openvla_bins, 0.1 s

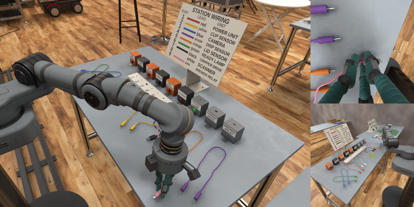R 25 285 716, -9 83 55, 1 55 -83, 15. Base. Camera 694, 0 -78 -62

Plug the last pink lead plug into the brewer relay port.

127 114 120 139 125 118 1 128 128 128
